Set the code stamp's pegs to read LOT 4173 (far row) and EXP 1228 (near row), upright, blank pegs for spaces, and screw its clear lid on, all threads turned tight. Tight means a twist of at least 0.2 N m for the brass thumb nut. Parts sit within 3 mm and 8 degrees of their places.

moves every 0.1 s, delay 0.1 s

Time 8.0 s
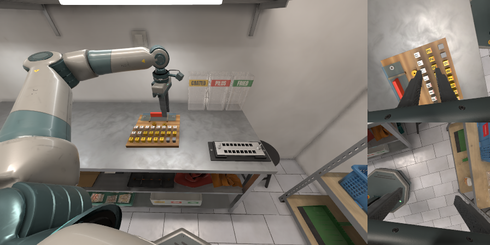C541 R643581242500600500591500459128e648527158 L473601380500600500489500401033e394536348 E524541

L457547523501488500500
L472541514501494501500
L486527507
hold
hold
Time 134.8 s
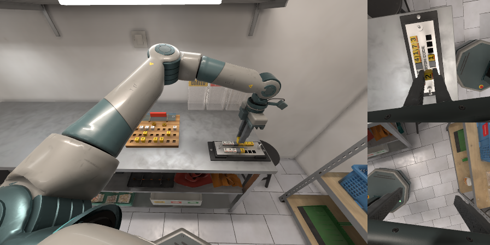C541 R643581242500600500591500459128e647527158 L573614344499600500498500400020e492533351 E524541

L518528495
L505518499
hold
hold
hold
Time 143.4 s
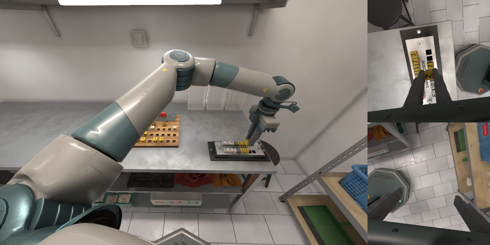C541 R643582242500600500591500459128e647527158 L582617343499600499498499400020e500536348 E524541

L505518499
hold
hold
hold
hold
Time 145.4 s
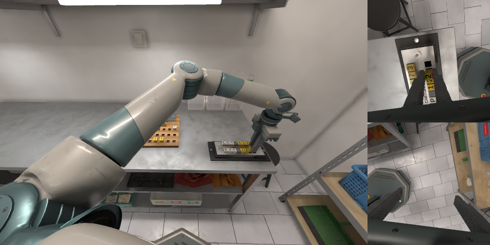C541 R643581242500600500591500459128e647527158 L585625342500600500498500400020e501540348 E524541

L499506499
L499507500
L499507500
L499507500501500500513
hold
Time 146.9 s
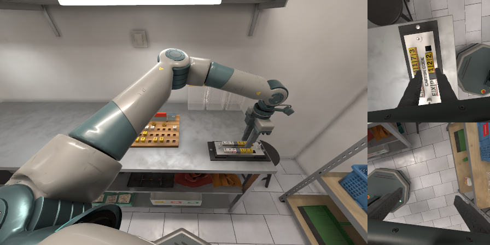C541 R643581242500600500591500459128e647527158 L569616345500600501498501400033e486531354 E524541

L414496513e421489520
L413499512
L413499512
L413500512
L413500512
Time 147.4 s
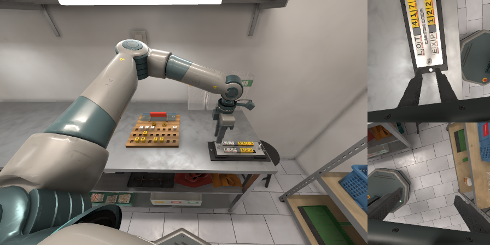C541 R643581242500600500591500459128e647527158 L539615350501600501498501400033e459528360 E524541

L412500512499499501500e415502496
L412500512e414502490
L412500513e415506485
L413501512e415510480
L413503512e415512474
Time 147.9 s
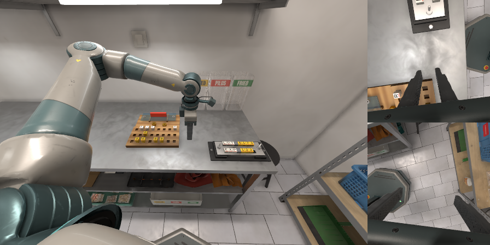C541 R643581242500600500591500459128e648527158 L501615356501600501499501400033e417530356 E524541

L413505512e418516469
L415511512e421519465
L420516511
L437522509
L456525506
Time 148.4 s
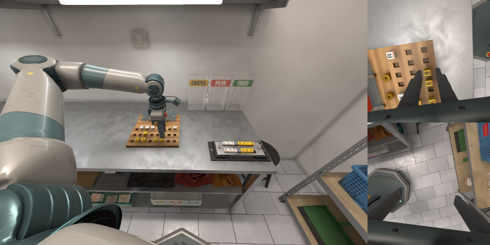C541 R643581242500600500591500459128e648527158 L469620361501600500499500400033e386538343 E524541

L476519503
hold
hold
L498500499
hold
hold
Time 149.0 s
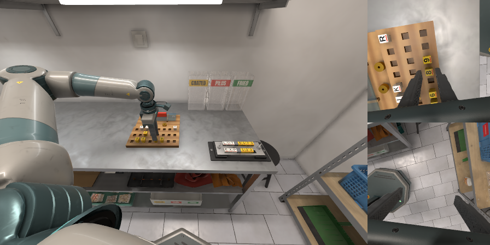C541 R643581242500600500591500459128e648527158 L462625362500600500499500400033e382541340 E524541

L500505499500499500500
L500511499
L500516499
L500516499
L500511499
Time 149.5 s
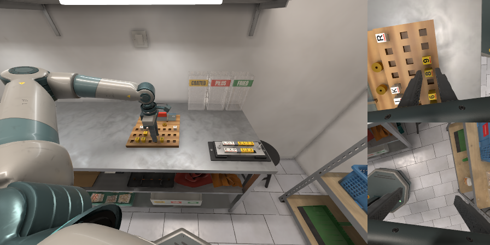C541 R643581242500600500591500459128e648527158 L463628362500600500500500400033e382543341 E524541

hold
hold
L499500499500500499467
hold
hold
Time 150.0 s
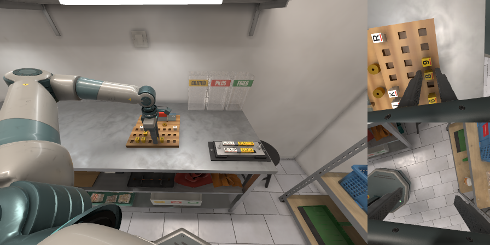C541 R643581242500600500591500459128e648527158 L463630362500600500500500400020e382543341 E524541

hold
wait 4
L501500500
hold
hold
L500500499
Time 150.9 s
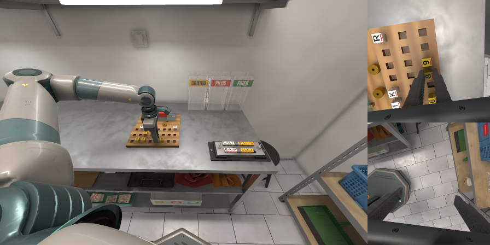C541 R643581242500600500591500459128e648527158 L463630362500600500500500400020e382543341 E524541

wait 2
L499488499
L502474499e502486499
L515457497e512479505
L532448494e525471513
L553455491e547469525
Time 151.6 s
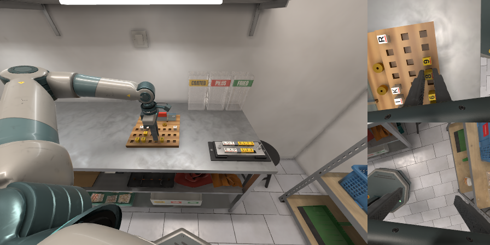C541 R643581242500600500591500459128e648527158 L466622362501600500500500400020e385538342 E524541

L569468489e564470532
L579482487e577475535
L584491486e583481533
L585495485e586485528
L585498485501501499500
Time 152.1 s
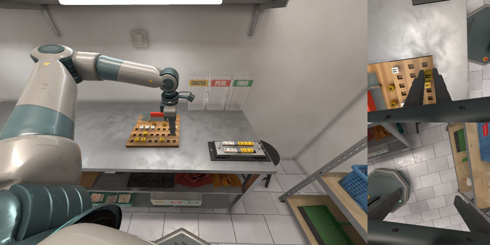C541 R643581242500600500591500459128e648527158 L494611357499600500500500400020e414528355 E524541

L585499485
L586499486
L586500486e588498506
Re500497501 L586500486e588499500
L585500486e586501495
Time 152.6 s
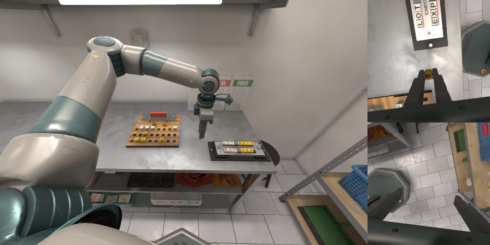C541 R643581242500600500591500459128e648527158 L529611352499600500499500400020e450525360 E524541

L585499486500501499500e585504490
L585499486
L585499486
L585502487
L583506487
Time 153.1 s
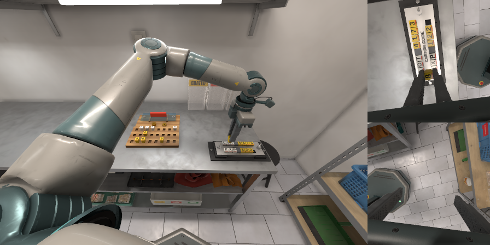C541 R643581242500600500591500459128e647526158 L564611346499600500498500400020e485528353 E524541

L574517489
L560527491
L539531495
L519529498
L505519500
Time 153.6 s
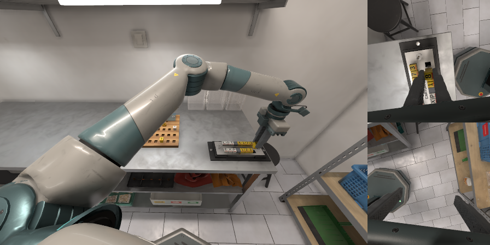C541 R643581242500600500591500459128e647526158 L590620342499600500498500400020e506538344 E524541

hold
hold
L499500500
hold
hold
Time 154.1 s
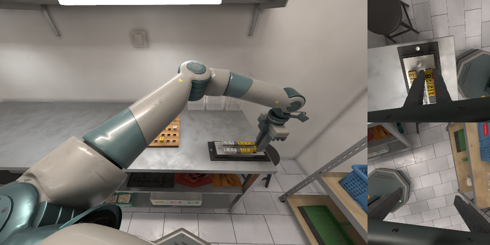C541 R643581242500600500591500459128e647526158 L591623342500600500498500400020e507540344 E524541

L498500500
L497502500
L497504501
L498505500
L498506500
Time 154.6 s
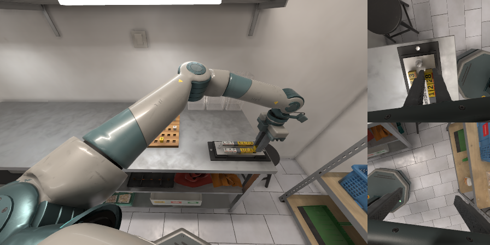C541 R643581242500600500591500459128e647526158 L590625342500600500498500400020e507540345 E524541

L499506500
L499507500
L499507500
L499507500
L499506499
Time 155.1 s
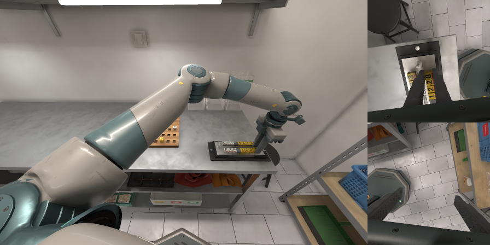C541 R643581242500600500591500459128e647526158 L590628342500600500498500400020e507542345 E524541

L499507499500500499513
hold
L499503500
hold
hold
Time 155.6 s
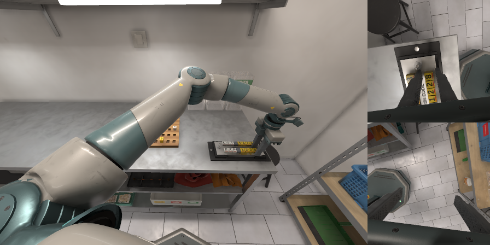C541 R643581242500600500591500459128e647526158 L590630342500600500498500400033e507543345 E524541

hold
hold
hold
L498498499
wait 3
L499487499
L496475501
L483462508
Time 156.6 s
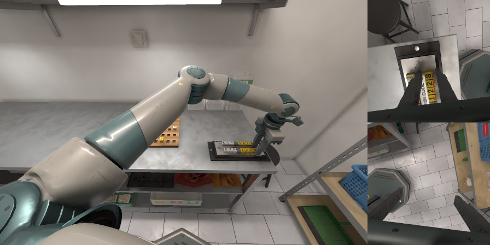C541 R643581242500600500591500459128e647526158 L590627342500600500498500400033e506542345 E524541

L467457517e470470513
L449465528
L436477534500500500507
L429490538
L426496540
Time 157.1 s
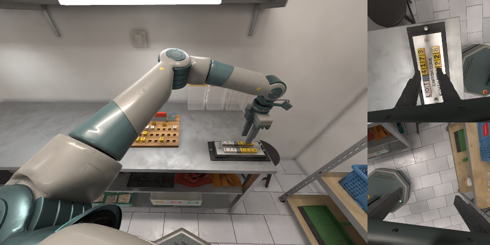C541 R643581242500600500591500459128e647526158 L571615353501600501498501400040e486532354 E524541

L426498540
L425499540
L425499539e433500513
L425499540e434500509
L425499540e436500505
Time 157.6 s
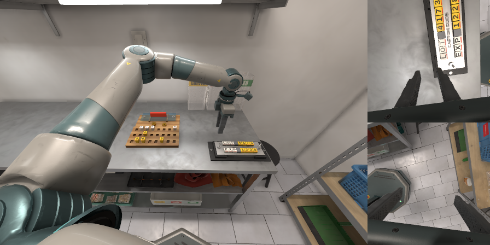C541 R643581242500600500591500459128e647526158 L542615370501600501498501400040e457532361 E524541

L426499540500499501500
L425500539
L426499540
L425499540
L425499540e446506492
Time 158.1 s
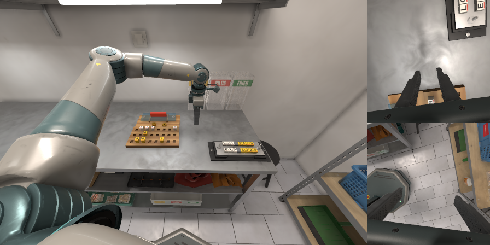C541 R643581242500600500591500459128e647526158 L512615386501600500499500400040e431533360 E524541

L425500540e449506490
L426499540e454505489
L426499540500499500500
L426499540
L426500539
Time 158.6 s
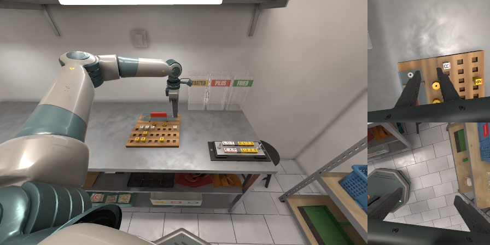C541 R643581242500600500591500459128e647526158 L483615403501600500499500400040e412536356 E524541

L428500538
L439499532
L453499524
L471499514
Le500498500
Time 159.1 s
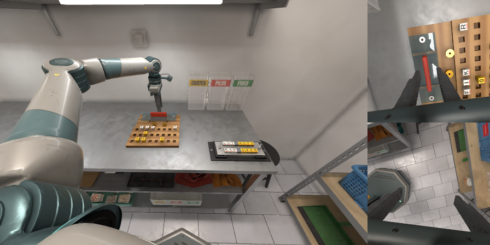C541 R643581242500600500591500459128e648526158 L460615415501600500499500400040e402539352 E524541

hold
hold
hold
hold
L500507499
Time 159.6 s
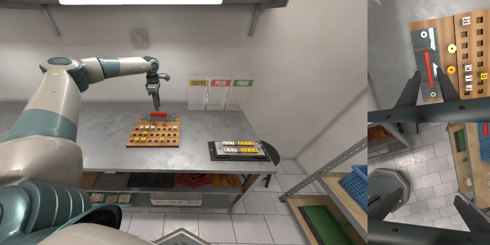C541 R643581242500600500591500459128e647526158 L459615416501600500500500400040e402538352 E524541

L500515499
L500523499
L499528500
L499528499
L499525499
